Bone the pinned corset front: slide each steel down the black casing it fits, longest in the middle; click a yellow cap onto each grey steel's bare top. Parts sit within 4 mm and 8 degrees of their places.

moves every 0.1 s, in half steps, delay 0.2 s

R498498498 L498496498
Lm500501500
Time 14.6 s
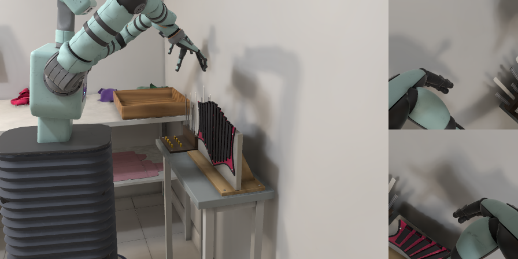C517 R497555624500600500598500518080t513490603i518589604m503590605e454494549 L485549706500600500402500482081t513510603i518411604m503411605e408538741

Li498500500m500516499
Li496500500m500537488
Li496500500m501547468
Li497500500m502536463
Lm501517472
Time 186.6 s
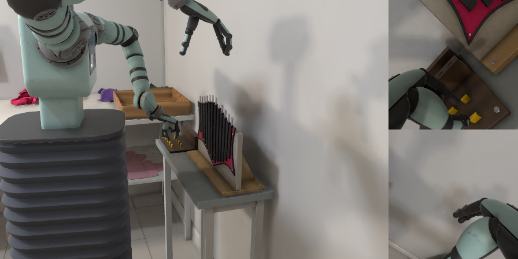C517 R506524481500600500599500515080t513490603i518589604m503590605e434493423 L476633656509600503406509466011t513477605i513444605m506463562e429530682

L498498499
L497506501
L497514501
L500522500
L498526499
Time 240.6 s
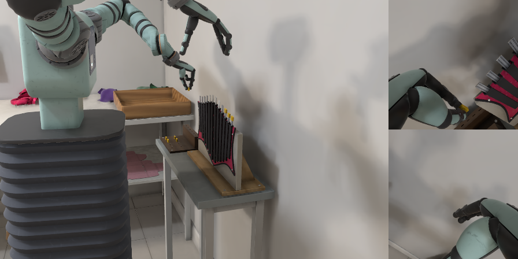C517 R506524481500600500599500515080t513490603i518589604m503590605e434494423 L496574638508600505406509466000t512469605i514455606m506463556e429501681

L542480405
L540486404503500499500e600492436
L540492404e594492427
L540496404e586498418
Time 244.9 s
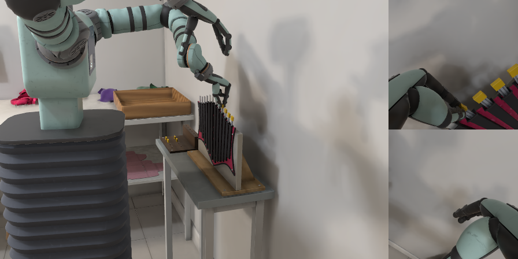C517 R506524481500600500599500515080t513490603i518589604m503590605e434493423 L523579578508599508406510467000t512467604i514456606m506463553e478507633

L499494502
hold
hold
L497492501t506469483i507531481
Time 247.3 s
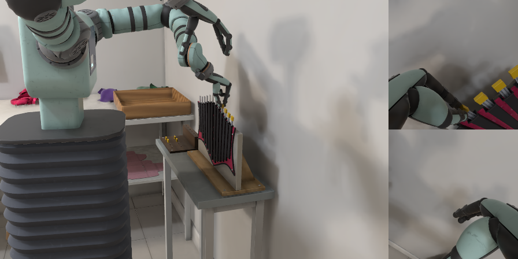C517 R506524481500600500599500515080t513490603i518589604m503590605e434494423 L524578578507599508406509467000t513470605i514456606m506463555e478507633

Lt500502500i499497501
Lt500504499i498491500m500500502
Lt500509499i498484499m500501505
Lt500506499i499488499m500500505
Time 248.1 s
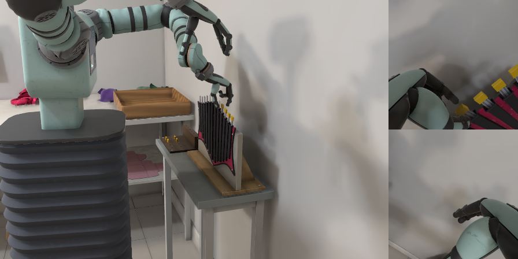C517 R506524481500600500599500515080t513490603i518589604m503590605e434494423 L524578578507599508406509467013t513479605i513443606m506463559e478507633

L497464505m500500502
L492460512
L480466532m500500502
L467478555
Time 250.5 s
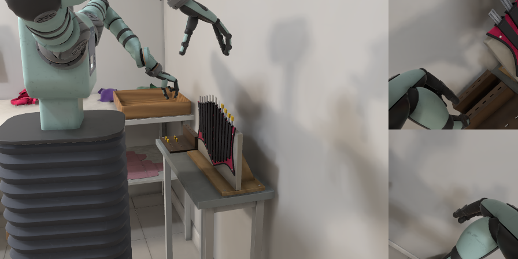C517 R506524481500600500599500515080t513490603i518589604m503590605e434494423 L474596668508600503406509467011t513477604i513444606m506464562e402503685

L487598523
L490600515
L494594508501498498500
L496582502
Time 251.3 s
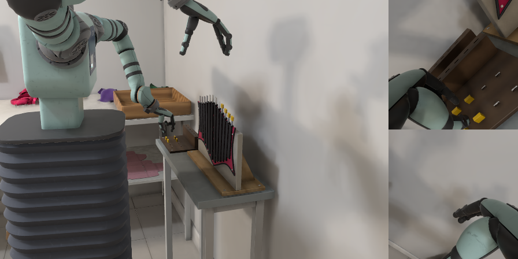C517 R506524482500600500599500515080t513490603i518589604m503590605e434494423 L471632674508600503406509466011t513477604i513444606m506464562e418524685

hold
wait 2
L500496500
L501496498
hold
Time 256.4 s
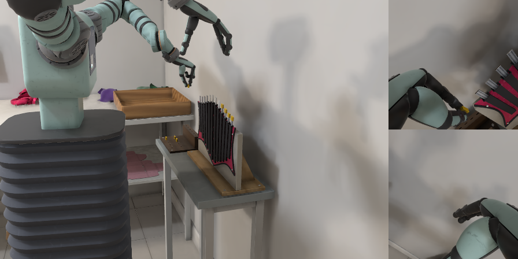C517 R506524481500600500599500515080t513490603i518589604m503590605e434494423 L496572638509600501406508466000t513471605i514457606m506463556e423499682

L551492423
L542498436
L530504453
L515510474
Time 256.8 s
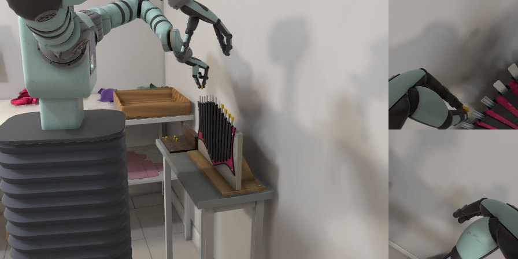C517 R506524481500600500599500515080t513490603i518589604m503590605e434494423 L509571619509600499406508466000t513470605i514456606m506462556e448500671

L503512492
L497506501
L496500502498500499500
hold
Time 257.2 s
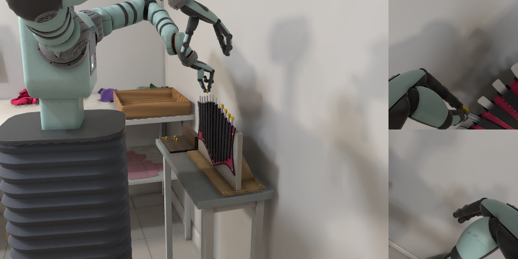C517 R506524481500600500599500515080t513490603i518589604m503590605e434494423 L512573615510600499406509466000t513470605i514456606m506462556e452502668

hold
L501504503
L502510504
L501512503
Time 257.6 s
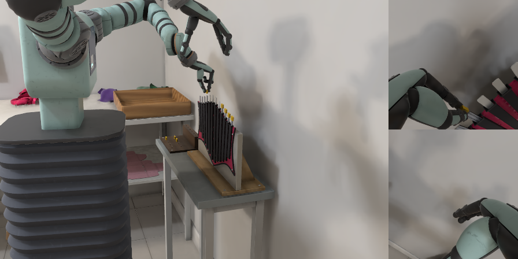C517 R506524481500600500599500515080t513490603i518589604m503590605e434494423 L512574616510600499406509466000t513470605i514456606m506462556e452502668

L497510501
L497506501
hold
hold
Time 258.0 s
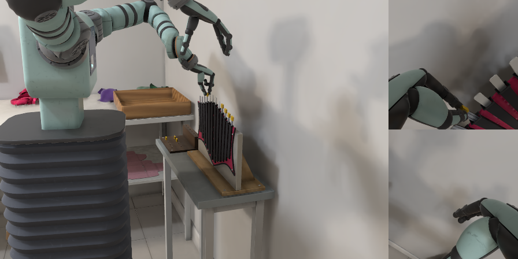C517 R506524481500600500599500515080t513490603i518589604m503590605e434494423 L512577616510600499406509466000t513470605i514456606m506462556e453504668

hold
hold
hold
hold
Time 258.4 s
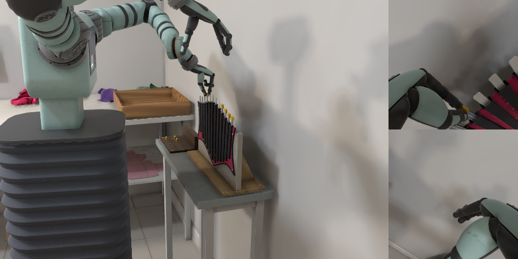C517 R506524481500600500599500515080t513490603i518589604m503590605e434494423 L512577616510600499406509466000t513470605i514456606m506462556e453504668

hold
L497502501t503484494i502513495
L497504501t504473488i504524488
L497504501t505466480i506532479m500500499
L499506502m500500498
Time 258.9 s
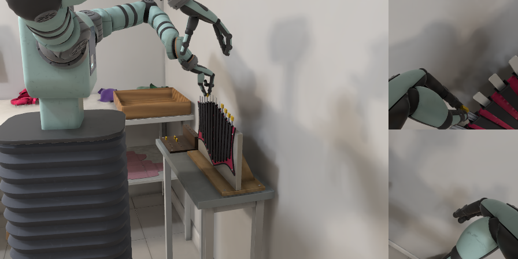C517 R506524481500600500599500515080t513490603i518589604m503590605e434494423 L512577616510600499406509466000t514469605i516457606m506462556e453504668

L499508502t506466481i507532479
L499510502m500500498
L499512502i507532479
L499514502
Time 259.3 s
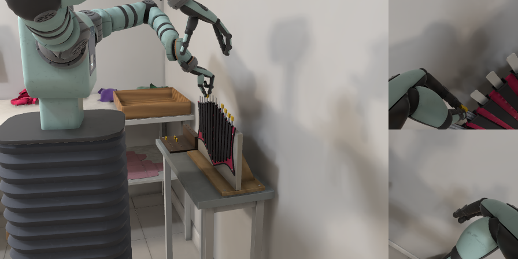C517 R506524481500600500599500515080t513490603i518589604m503590605e434494423 L512578616510599499406509466000t512468604i514457605m506462554e453505668

hold
hold
L499502504e501494498
L499494504
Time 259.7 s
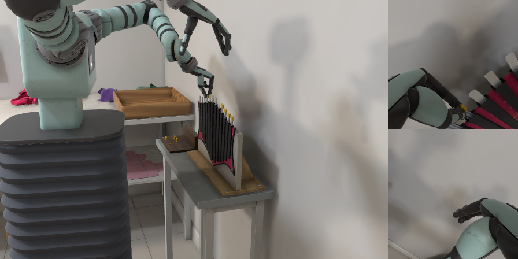C517 R505524481500600500599500515080t513490603i518589604m503590605e434494423 L512579615510599499406509466000t512467604i514457606m506462553e454506668

hold
L499496502
hold
hold
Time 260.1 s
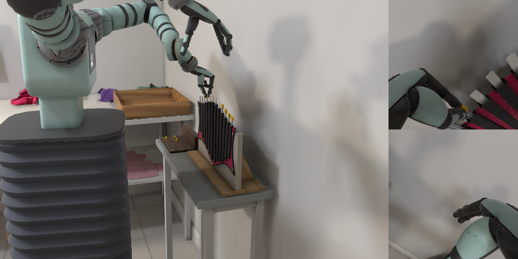C517 R506524481500600500599500515080t513490603i518589604m503590605e434493423 L512578616510600499406509466000t513468604i514457605m506462553e453504668

L498492503t506469483i506530482
L498486503t505476488i505523488m500500499
L499480502t504480492i503518492
L499476502t504484494i503515494
L498476503t503486495i502512495
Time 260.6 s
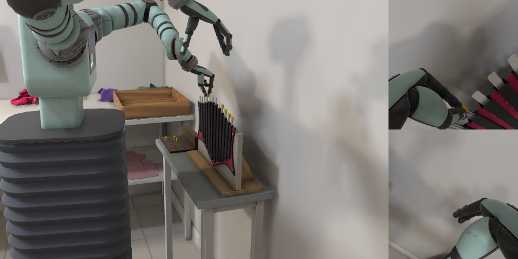C517 R506524481500600500599500515080t513490603i518589604m503590605e434493423 L512577616510600499406509466000t513468604i514457606m506462553e453503668

L498478503t503488496i502511496
L497486501t503489497i502509497
Lt503490497i502508497
Li501508497m500500501
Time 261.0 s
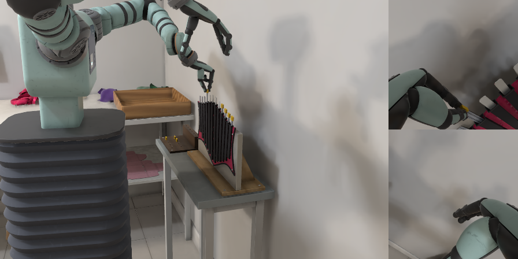C517 R506524481500600500599500515080t513490603i518589604m503590605e434493423 L512572616510600499406509466000t513469605i514456606m506462552e452501669

Lt502491497
L497500501i500506498
L499510502i501505498m500500501
L500520500t501491497m500500501
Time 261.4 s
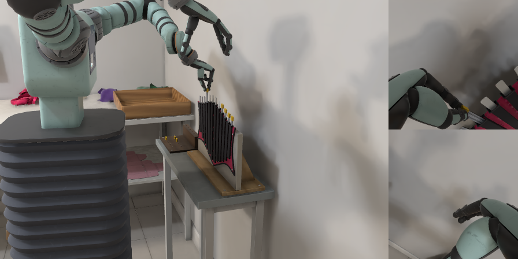C517 R506524481500600500599500515080t513490603i518589604m503590605e434493423 L512572616510600499406509466000t514470605i514457605m506462553e452501668

L498524499m500500502
L498524499t501493498i501503499m500500501
L499514502t500497500i500501500m500500499
Lt500501500i499499500m500500499
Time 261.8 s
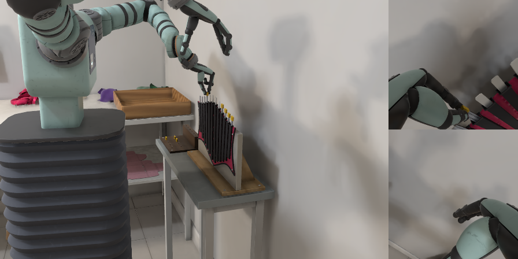C517 R506524481500600500599500515080t513490603i518589604m503590605e434493423 L512577616510600499406509466000t514471605i514457605m506463554e453504668

Li499498501
Lt500502500i499498501
Li500497501
Lt500505499i499493500m500500501
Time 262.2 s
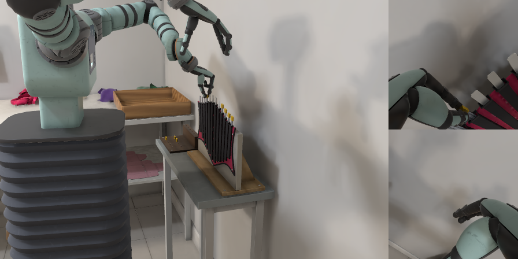C517 R506524481500600500599500515080t513490603i518589604m503590605e434493423 L512578616510600499406509466001t513473605i514456606m506462554e453505668

Lt500508499i499487500m500501504
Lt500506499m500500505
Lt499502500i499493499m500500505
Lt500498500i500498499m500500502
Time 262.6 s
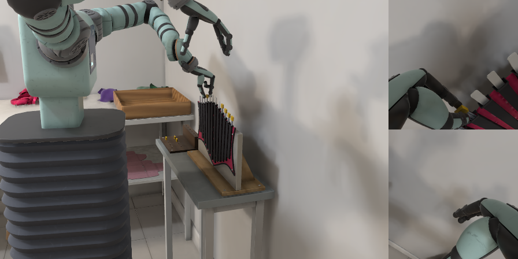C517 R506524481500600500599500515080t513490603i518589604m503590605e434493423 L512578616510600499406509466010t513478605i513449607m506463556e453505668

Lm499500502
L497496501t500498500m499500502
L497486501
L499474502m500500502
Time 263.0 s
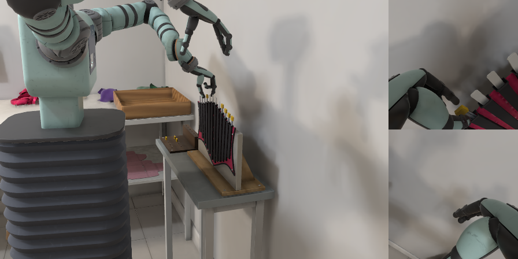C517 R506524481500600500599500515080t513490603i518589604m503590605e434493423 L512578616510600499406509466011t513477604i513445606m505463560e453505668

L498468503
L494468508
L484476523
L475486543
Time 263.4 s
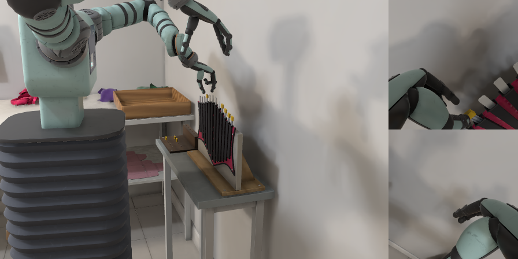C517 R506524481500600500599500515080t513490603i518589604m503590605e434493423 L512573617510600499406509466011t513477605i513445606m505463562e451501669

L463496567502500501500
L453502582e418492541
L451506588502500501500e411494538
L453512586e412500532
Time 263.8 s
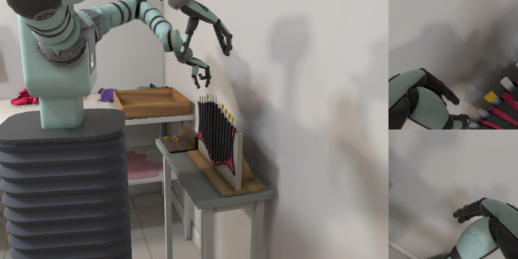C517 R506524481500600500599500515080t513490603i518589604m503590605e434493423 L505572630510600499406509466011t513477605i513445606m505463562e437499677

L453518586503500499500
L454528585
L454538580503500502500
L458544575
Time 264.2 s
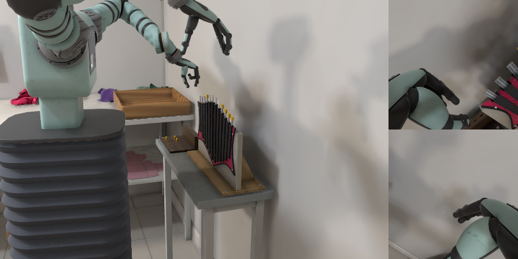C517 R506524481500600500599500515080t513490603i518589604m503590605e434493423 L495576649510600501406509466011t513477605i513445606m505463562e417500683

L462554569
L466564564
L469574556
L473580547503498499500
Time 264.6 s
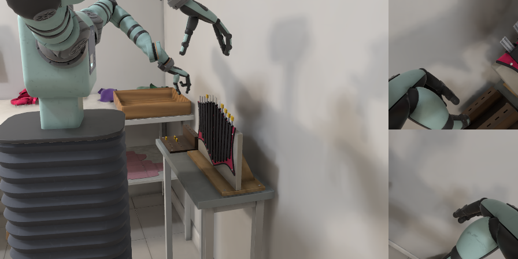C517 R506524481500600500599500515080t513490603i518589604m503590605e434493423 L487587663509600502406509467011t513477605i513445606m505463562e409501684

L478586536
L482590529e531544504
L487592523e538554502
Re498502499 L490594515e537562499
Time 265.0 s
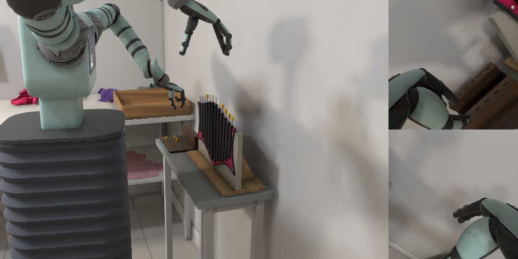C517 R506524481500600500599500515080t513490603i518589604m503590605e434493423 L482606673509600503406509466011t513477605i513445605m505463562e411508685

L494588508
L496576502
L497552501
L498530499
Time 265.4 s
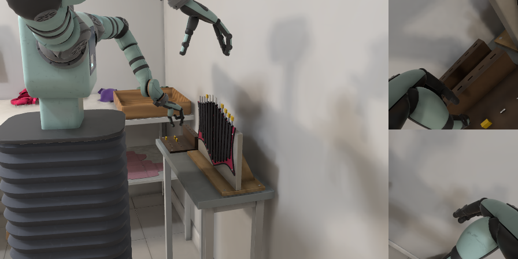C517 R506524482500600500599500515080t513490603i518589604m503590605e434494423 L480629676508600502406509466011t513477605i513445605m505463562e420524685

L497512498
L498500499
hold
hold
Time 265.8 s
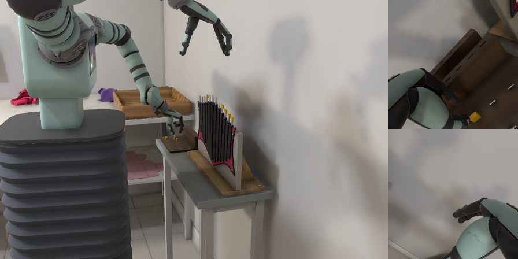C517 R506524481500600500599500515080t513490603i518589604m503590605e434494423 L480633676509600503406509466011t513477605i513445605m505463562e421528684

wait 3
L498496499
hold
hold
L498506499
L498516499
L498522499
L497526501
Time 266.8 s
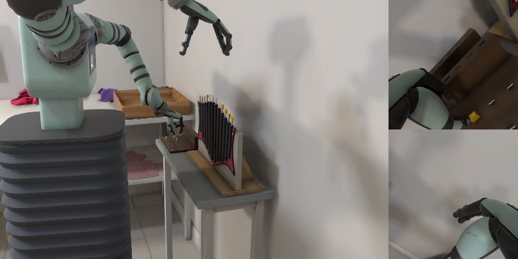C517 R506524481500600500599500515080t513490603i518589604m503590605e434494423 L480635676509600503406509466011t513477605i513445605m505463562e422530684

L498524499502502501500
L500516500
L498508499500500500500
hold
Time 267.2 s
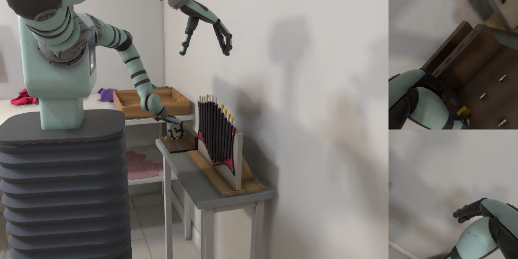C517 R506524481500600500599500515080t513490603i518589604m503590605e434494423 L480641676508600503406509467011t513477605i513445605m505463562e423535683

hold
Lt500497500i500503500
Lt500495500i500505500
Lt500495500i500505500
Lt499495500i500506500
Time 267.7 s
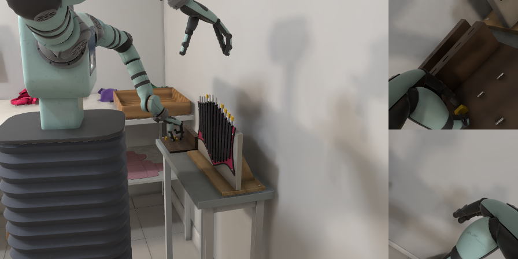C517 R506524481500600500599500515080t513490603i518589604m503590605e434494423 L480641676508600503406509467007t513475605i513447606m505463562e423535683

Lt500495500i501506500
Lt500495500i501506500
Lt500495500i501506500
Lt500497499i500504499
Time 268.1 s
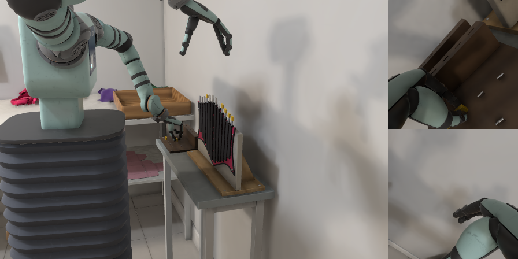C517 R506524481500600500599500515080t513490603i518589604m503590605e434494423 L480641676508600503406509467000t513470605i514452606m505463562e423535683

Lt501495497i501506497m500500498
Li501504497m500500497
L498496499t501493497i501502498
L497484501m500500497
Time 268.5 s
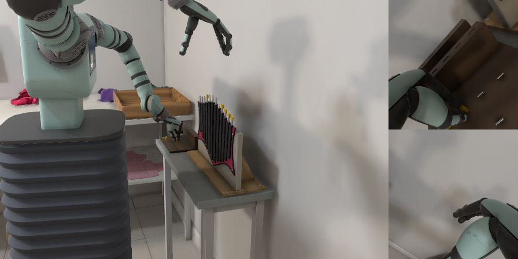C517 R506524481500600500599500515080t513490603i518589604m503590605e434494423 L480641676508600503406509467000t513470605i514456606m505463561e423535683

L497466501t500495499e499474504
L498442499e494452508
L498418499i500505498m500500498e482432512
L498402499e470424511
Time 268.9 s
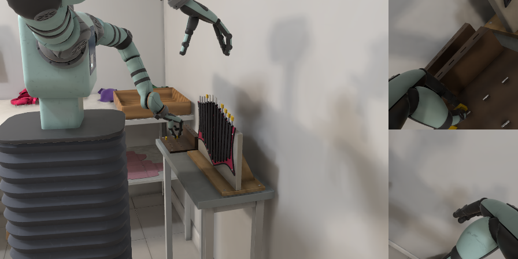C517 R506524482500600500599500515080t513490603i518589604m503590605e434493423 L480636676508600503406509467000t513469604i514454605m505463558e422532684

Re498500499 L498394499e464420507
L499392497
L502392494
L504394488
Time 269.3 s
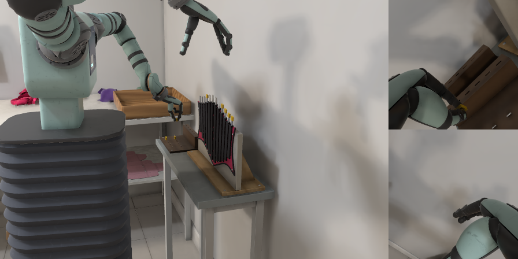C517 R506524481500600500599500515080t513490603i518589604m503590605e434493423 L480612676508600503406509466000t513469604i514455605m505463556e414512686

L510394478
L518400466498500499500
L525408454
L532420440497500501500
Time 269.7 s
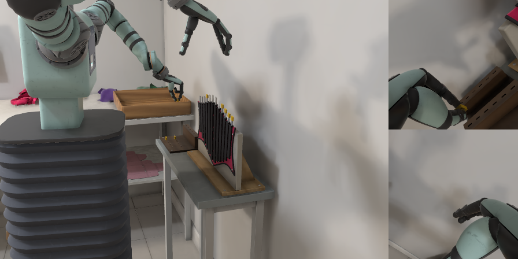C517 R506524481500600500599500515080t513490603i518589604m503590605e434493423 L483590671509600503406509466000t513469604i514455605m505463556e404501684

L538434427496500499500
L544450419
L547466414496500499500e575496493
L550478410
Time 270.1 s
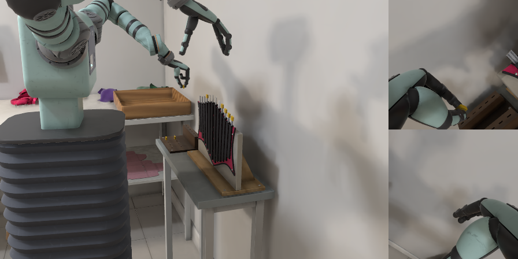C517 R506524481500600500599500515080t513490603i518589604m503590605e434493423 L491576656509600501406509466000t513469604i514455605m505463556e410500684

L549486408497502498500
L548492406497502498500
L546496413497500498500
L538500427
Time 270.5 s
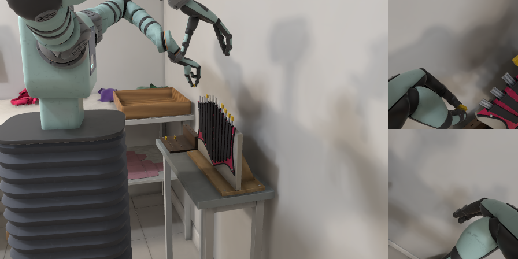C517 R506524481500600500599500515080t513490603i518589604m503590605e434494423 L502573636510600498406508466000t513469604i514455605m505463556e431500680

L527504443498500499500
L513510467
L504512488
L499506497498502499500e509502494
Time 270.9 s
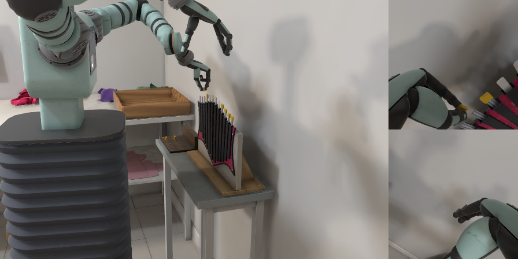C517 R506524481500600500599500515080t513490603i518589604m503590605e434494423 L509575623510599497407508466000t513469604i514455605m505463556e445502673

L497500501
hold
hold
L501506503
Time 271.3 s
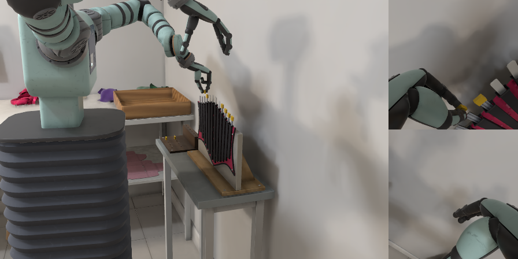C517 R506524481500600500599500515080t513490603i518589604m503590605e433493423 L509576623510599497406508466000t513469604i514455605m505463556e446502673

L499514504
L498514503
L499512502
Lt501495498i500503499
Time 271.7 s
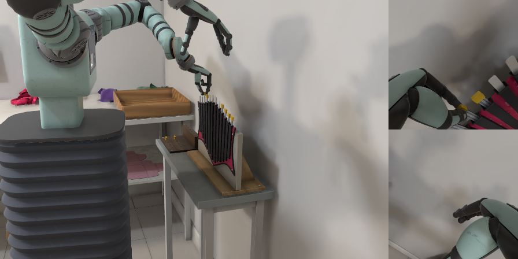C517 R506524481500600500599500515080t513490603i518589604m503590605e434493423 L510579623510599497406508466000t513469604i514455605m505463556e446504673

hold
hold
L498502499t502487496i502511496
L498506499t503477490i504522489
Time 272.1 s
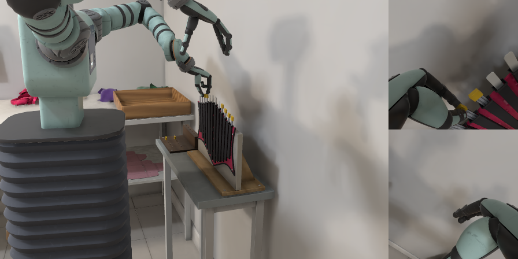C517 R506524481500600500599500515080t513490603i518589604m503590605e434493423 L510580623510599497406508466000t513469604i514454605m505463556e446505673

L499506502t505469483i507530482m500500499
L499506502m500500498
L497508501
L499512502m500500498
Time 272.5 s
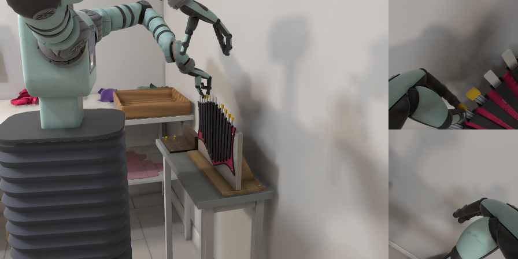C517 R506524481500600500599500515080t513490603i518589604m503590605e434493423 L510581623510599497406509466000t513467604i514456605m505463556e447506673

L499514502i507529481
L499516502
hold
hold
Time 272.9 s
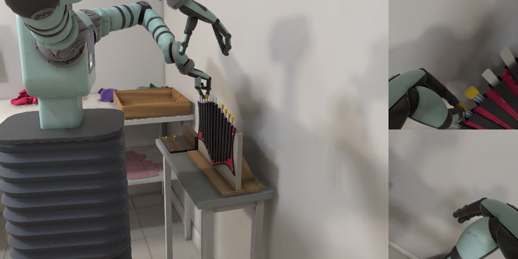C517 R505524481500600500599500515080t513490603i518589604m503590605e434493423 L510582623511599497406509466000t513466603i514455605m505463554e447507673

L501504503
L501496503
L499496502
L499498502
hold
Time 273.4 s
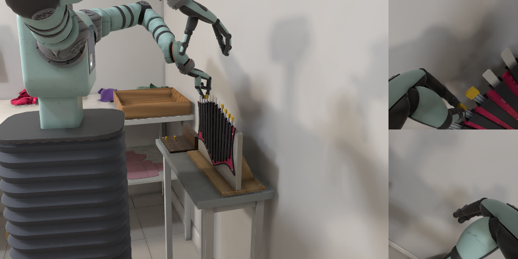C517 R506524481500600500599500515080t513490603i518589604m503590605e434493423 L510581623510599497406509466000t513467603i514455605m505463553e447506673

hold
L499492502t503476488i505524486m500499499
L499486502t502482492i503518491
L498480503t502486495i503514494
